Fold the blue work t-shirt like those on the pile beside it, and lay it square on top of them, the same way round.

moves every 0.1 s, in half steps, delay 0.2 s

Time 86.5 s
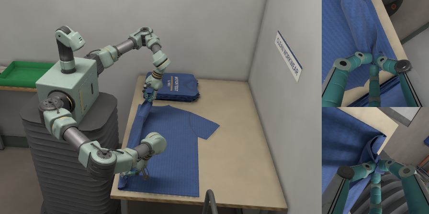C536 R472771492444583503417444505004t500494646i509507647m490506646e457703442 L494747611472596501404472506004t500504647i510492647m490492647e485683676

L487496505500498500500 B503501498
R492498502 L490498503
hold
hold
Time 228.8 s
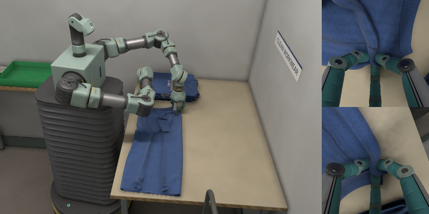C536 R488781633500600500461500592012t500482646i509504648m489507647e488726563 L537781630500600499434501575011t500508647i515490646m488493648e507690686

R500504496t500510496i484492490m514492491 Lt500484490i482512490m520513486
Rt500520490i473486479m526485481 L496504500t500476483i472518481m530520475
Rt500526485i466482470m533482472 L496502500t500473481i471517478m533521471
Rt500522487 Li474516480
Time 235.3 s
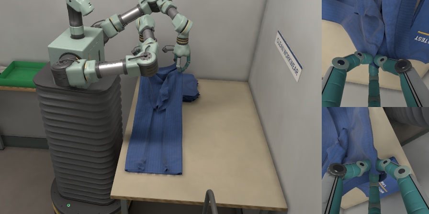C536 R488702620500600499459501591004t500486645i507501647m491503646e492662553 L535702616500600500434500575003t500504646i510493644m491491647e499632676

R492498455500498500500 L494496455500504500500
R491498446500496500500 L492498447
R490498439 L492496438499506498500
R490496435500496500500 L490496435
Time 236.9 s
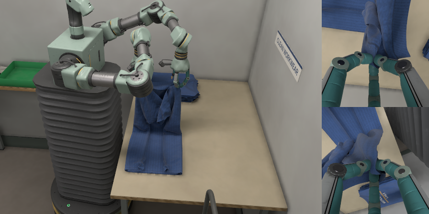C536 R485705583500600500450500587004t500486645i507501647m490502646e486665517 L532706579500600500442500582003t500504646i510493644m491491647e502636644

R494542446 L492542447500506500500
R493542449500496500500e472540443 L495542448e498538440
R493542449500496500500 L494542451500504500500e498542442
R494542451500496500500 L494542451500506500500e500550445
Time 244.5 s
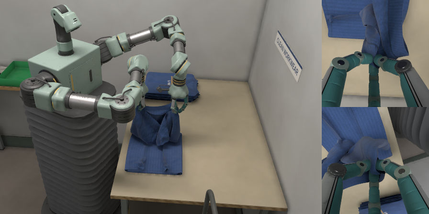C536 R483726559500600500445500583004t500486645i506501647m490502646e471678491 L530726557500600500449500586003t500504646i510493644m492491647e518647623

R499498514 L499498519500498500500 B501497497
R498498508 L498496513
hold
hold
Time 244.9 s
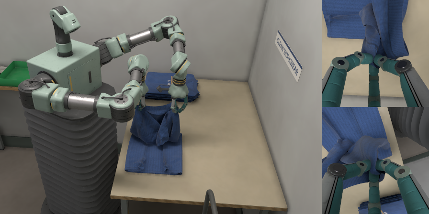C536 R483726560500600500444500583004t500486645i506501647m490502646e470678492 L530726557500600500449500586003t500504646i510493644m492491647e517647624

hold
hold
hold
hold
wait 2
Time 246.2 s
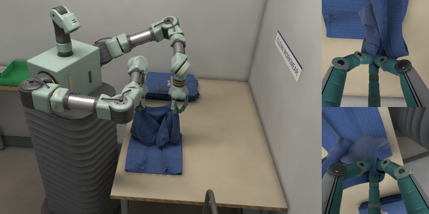C536 R483728559500600501444499583004t500486645i506501647m490502646e470679491 L530727557500600501449499586003t500504646i510493644m492491647e518648623

R494538458512500501500 L495538457512500498500
R493542454513500500500 L495542453512500498500
R492544452513500500500 L494544451512500498500
R492546450512500498500 L493546449513500500500
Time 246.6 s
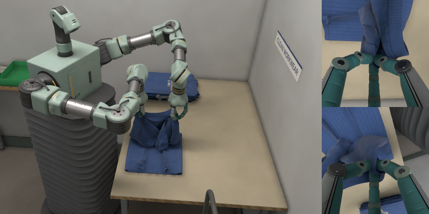C536 R483733553500600507445494583004t500486645i506501647m490502646e468685483 L530733551501600507449494586003t500504646i510493644m492491647e520649613

R494546451512500498500 L493546449513502500500
R494546451512500498500 L493546449513500500500
R494546451513500500500 L494544451512500498500
R494546451515500499500 L494544451512500498500
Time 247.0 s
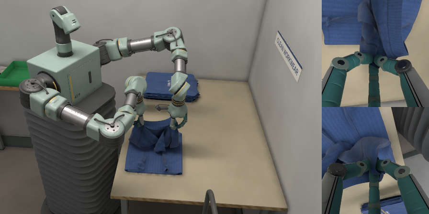C536 R482741545501599514445488582004t500486644i506501647m490502646e462694472 L529741543501599515449488585003t500504646i510493644m492491647e521652599

R493546449515500499500 L494546451512500498500
R492546450515500499500 L495546448512500498500
R493546449512500498500 L495546448512500498500e487554416
R494546451512500498500 L493544449513502500500e486566423
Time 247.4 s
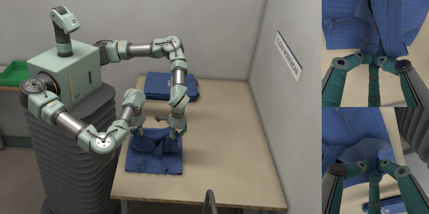C536 R482749537501597523444482581004t500486644i506501647m490503646e455703462 L529749535501597522449482584003t500504646i510493644m492491647e521658586

R494546451512500498500 L494544451513502500500
R495546453513500500500 L494546451513500500500
R494546451513500500500 L497546452512500498500
R495544453513500500500 L494546451512500498500e467570420
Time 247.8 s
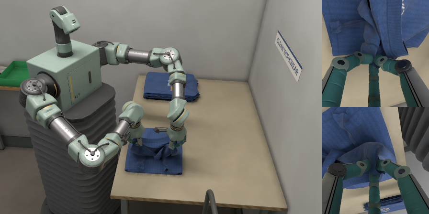C536 R481757529502595530444477580004t500486644i506501647m490503646e445710454 L529756527502595530449475582003t500504646i510493644m492491647e519666573

R493542454512502498500 L496544454512502498500e463578427
R494540458512502498500 L494540458512500498500e461580430
R495536464511500499500 L495534464511500499500e459570436
R497530470509500500500 L496528471508500498500e460556442
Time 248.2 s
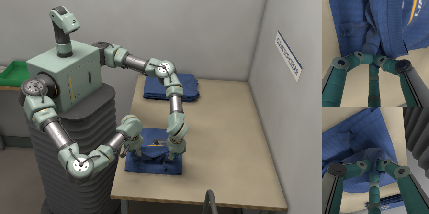C536 R481764522502593537444471578004t500486644i506501647m490503646e436716448 L528764519502593537449469580003t500504646i510493644m492491647e514676561

R498522479506500499500 L497522477e467546454
R497514486504500500500 L497516486504502498500e473538467
R498508492
L497502499502500499500
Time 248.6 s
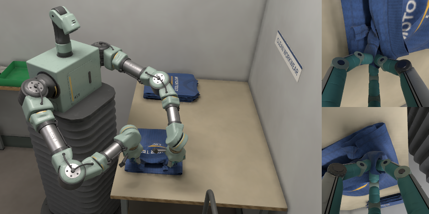C536 R480769517503591542444467576004t500486644i506501647m490503646e428720444 L528769514503591541449466579003t500504646i510493644m492491647e508686552

hold
hold
hold
hold
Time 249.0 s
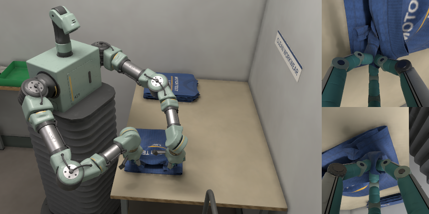C536 R480770516503591542444466576004t500486644i506501647m490503646e427720444 L528770513503591542449465578003t500504646i510493644m492491647e506688550

hold
hold
R500496504 L498498501
hold
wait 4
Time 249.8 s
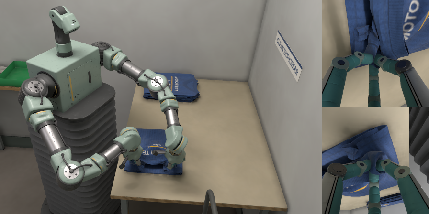C536 R480770516503591542444466576004t500486644i506501647m490503646e427720444 L528770513503591542449465578003t500504646i510493644m492491647e506688550

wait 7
R498500501502500499500
R499502498504500500500 L498500501502500499500
R497506495506500499500 L499504498504500495500
R498508492509500500500 L499508494505502493500
R496510488511500499500 L500508491506502490500
R498510488512500498500 L500508491506502490500
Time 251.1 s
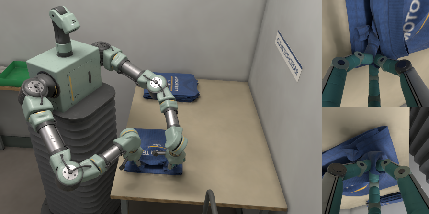C536 R480771516503590544444465575004t500486644i506501647m490503646e426721444 L528771512504590543448465578003t500504646i510493644m492491647e505689549

R496510488513500500500 L501510493506502490500
R497510490513500500500 L501510493507502492500e463538472
R499510489513500500500 L501512493507502492500e459542470
R497512490512500498500 L501510493507502492500e455542467
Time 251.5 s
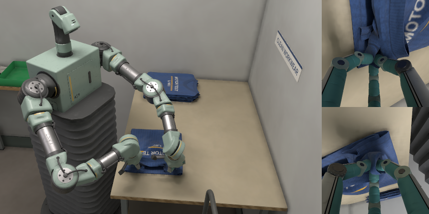C536 R480773514503586550444460572004t500486644i506501647m490503646e422723443 L529773510509588547447465577003t500504646i510493644m492491647e501692544

R497512490512500498500 L499510494506502490500
R497510490511500499500 L499508494506504490500
R496508493509500500500 L498506496504502491500
R497506495507500501500 L497504499503502494500
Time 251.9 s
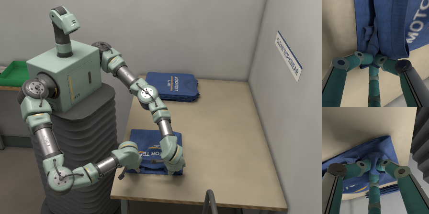C536 R480775512504582557444455569004t500486644i506501647m490503646e418726442 L529775508514586550446464576003t500504646i510493644m492491647e495697540

hold
hold
hold
hold
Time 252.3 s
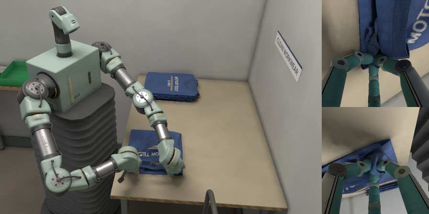C536 R480776511504580560444452567004t500486644i506501647m490503646e416727442 L529776507517584552446464576003t500504646i510493644m492491647e490701537

hold
hold
L496494509
hold
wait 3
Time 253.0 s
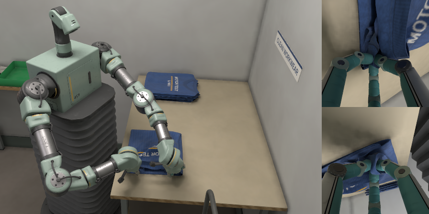C536 R480776511504580560444452567004t500486644i506501647m490503646e416727442 L529776508517584552446464576003t500504646i510493644m492491647e491700537

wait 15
R499496503t500520488i468484472m531485474 Lt500476483i476515481m531522473
Rt500512493i480491483m521491484 Lt500488490i485510489m520515483
R499494503t500496499i502504496m500503496 L497494506t500509498i502500499m499503495
Rt500486502i517512500m486511500 Lt500521500i514493502m485495499
R498494501t500484503i519514501m483512501 L497492506t500523501i516490504m482492501
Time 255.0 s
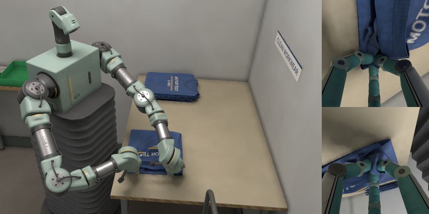C536 R480776511504580560444452567004t500486644i506501647m490503646e416727442 L529776508517584552446464576003t500505646i510494644m492492647e491700537

R498494501t500488503i517511502m484510503 Lt500518501
Rt500496501i507505501m493504501 L496492505t500507500i505496501m493496501
R499494503i502501500m499501500 L497492504t500500501i501499500m498499500
R497496499497500499500t500501500 L498494501498500501500
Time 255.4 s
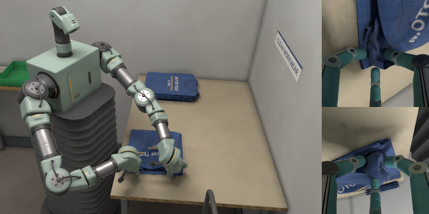C536 R480775511504580560444452567040t500471646i523514646m476514646e416727441 L529776508517584552446464576039t500529646i524487646m477487646e492699538

R497494495495500498500i499499500 L499494498495502503500t500499500
R495490487490498498500 L498490492491502505500
R497484481486498499500 L498484488487502505500
R496478480481496499500 L499478485485504506500
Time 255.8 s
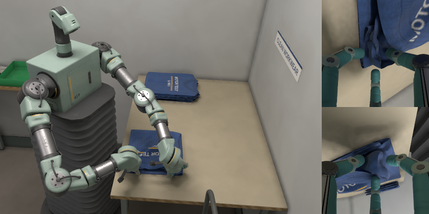C536 R479775510504580559444453568043t500471647i525515646m475515646e416727441 L529775507517584551446464576042t500529647i525485647m475486646e492699537

R495472482479496500500 L500472487481504508500
R496470488477494499500 L500470491482508509500
R498470496477492499500 L500468500482510509500
R499470503477490499500 L497470504483512511500
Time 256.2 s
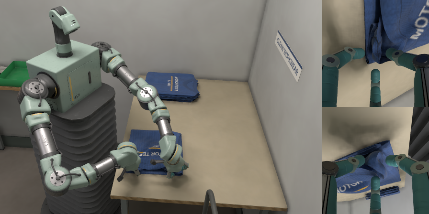C536 R479772507504585552442459571042t500471647i525514646m475515646e417722439 L530773504515589544449469580042t500529646i525485647m475486646e495696540

R500470504478488498500 L497468506482512509500
R498470505478488498500 L497470506483514511500
R498470505478488498500 L498470505482514509500
R498472505478488498500 L497472506485514510500
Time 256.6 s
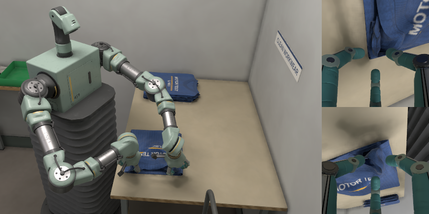C536 R479768506502591541438469572042t500471647i525514646m475515646e422716438 L530769503512593535455474586042t500529646i525485647m475486646e503689547

R499472507478490498500 L499470507485514510500
R500474509478490498500 L498472508485514510500
R498474510478490498500 L498472508484514508500
R498476510478490498500 L498474508484512508500
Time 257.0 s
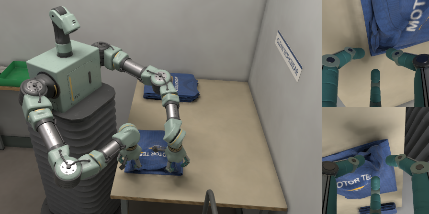C536 R479764506501595530433478571042t500471647i525514646m475515646e428710439 L529764503509596525464480591042t500529646i525485647m475486646e509684554

R498480508481490499500 L498476508486512508500
R499484507486494499500 L498482508490510507500
R498488505490494498500 L498486505494506506500
L497492504
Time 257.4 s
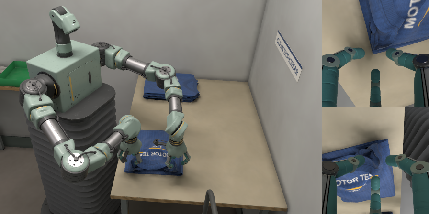C536 R479761507501598519429488570042t500471647i525514646m475515646e435705441 L529761504506598516471486595042t500529646i525485647m475486646e514682561

R499494503497498499500
hold
hold
hold
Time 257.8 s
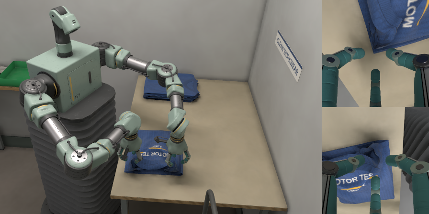C536 R479759507501599514427491568042t500471647i525514646m475515646e437702442 L529759504504599514474488596042t500529646i525485647m475486646e515681564

hold
hold
L499498498
hold
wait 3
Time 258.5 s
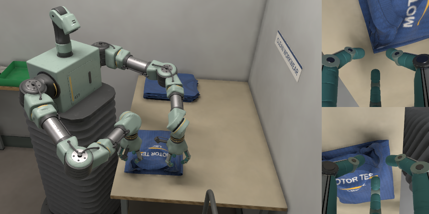C536 R479759507501599514428491568042t500471647i525514646m475515646e437702442 L529759504504599514474488596042t500529646i525485647m475486646e515681563

R498498508498500501500t500505500i497498500m503498500 L498498508497502499500t500496500i496502500m503502500
R500498516497498499500t500512500i490494500m509494500 L497498515496504500500t500489500i490506500m510505500
R502498526496496500500t500512500i490494500m509494500 L497498524496508500500t500489500i490506500m510505500
R505498536493494499500t500513500i489494500m510494500 L497496533495510503500t500488500i489506500m510506500
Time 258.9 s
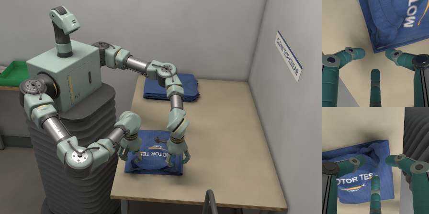C536 R479759507501599514428491568038t500474647i523513647m476514646e437702442 L529760504504599513475488596038t500527646i523487647m476486646e515681563

R506498545491492500500t500506500i495497500m510494500 L497498540495512503500t500494500i495503500m505503500
R508498553489492501500t500505500i495497500m504498500 L498498547493514504500t500493497i490505495m509505496
R507498555488492499500i496498500m505498500 L495500550491514505500t500497500i497502500m503502500
R507498555488490499500t500505498i494497497m504498497 L496500552490516503500t500497501i498501501m503502501
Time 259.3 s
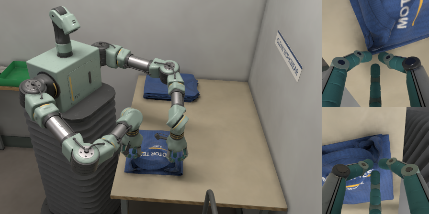C536 R480759513501599510425494566011t500487647i513507647m488507647e442702446 L529760509504599510480491598013t500514646i513493647m487492647e518681570

R508498553488490499500t500501500i498499500m502499500 L493500551490516503500i500500502
R507498551488490499500 L494500548490516503500t500492496i489506494m511506494
R506500549491490500500 L493502547491516505500t500499500i499501500m501501500
R507504546493492499500 L492504545491516505500t500502501
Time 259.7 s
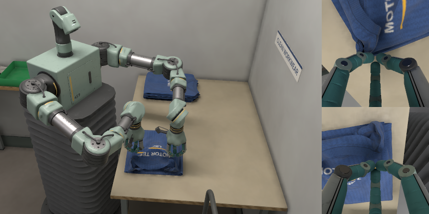C536 R481760521500600504422498562004t500491646i508505646m491505646e450700455 L529760517503600504489496599005t500510647i509495647m491495647e522681581

R508514545496492500500 L492510545495516503500
R507524544497492499500 L490516546496514502500
R506536537500492500500 L490528546498514501500
R504542529500494500500 L491538543500512500500
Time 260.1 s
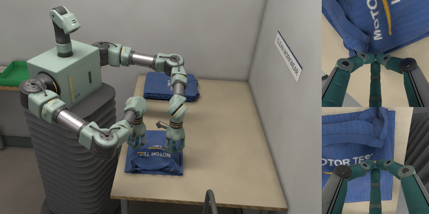C536 R483761529500600500419500559005t500490647i509505647m491506647e456699463 L528761524501600500498500600003t500510647i508495646m491495647e524683591

R500546518500496500500 L491544530500512500500
R499546507 L493544517
R496542497 L496542505
R496538493502498499500 L496536497500502500500
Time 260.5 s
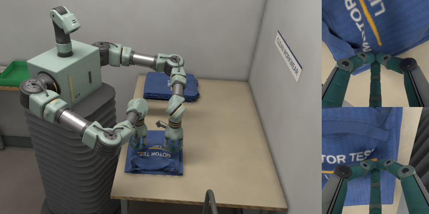C536 R484768534499600499417500556005t500490647i509505647m491506647e458703469 L527768531500600499505501600004t500510647i508495647m491495647e524687598

R497528490 L496530493
R497522490 L496522493
L497512495
hold
